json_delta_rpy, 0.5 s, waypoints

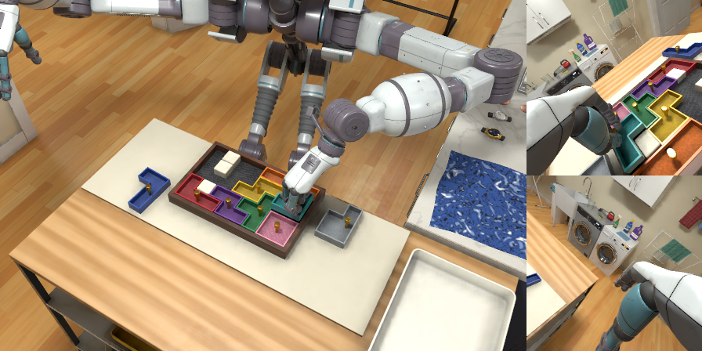R 714 -529 316, 0 0 -100, 100 0 0, 119, tips 21 -14 152, 30 130 154, 6 130 155. L 734 193 95, -1 -3 -100, -89 45 -1, 3, tips 22 -45 153, 34 -68 155, 9 -69 154. Base. Camera 1501 301 1092, -63 -16 -76, -27 96 2

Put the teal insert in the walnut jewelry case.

{"right": {"position": {"x": -0.1, "y": 0.0, "z": 0.1}, "thumb": {"thumb_x": -0.1, "thumb_y": 0.1, "thumb_z": 0.0}, "index": {"index_x": 0.0, "index_y": -0.1, "index_z": 0.0}}, "left": {"position": {"x": 0.2, "y": 0.3, "z": -9.4}, "grip": 0.00, "thumb": {"thumb_x": 0.7, "thumb_y": -6.3, "thumb_z": -1.8}, "index": {"index_x": -1.2, "index_y": 4.5, "index_z": -1.7}, "middle": {"middle_x": -0.3, "middle_y": 2.5, "middle_z": -0.6}}, "base": {"forward": 0.0, "left": 0.1, "turn_left": 0.0}}
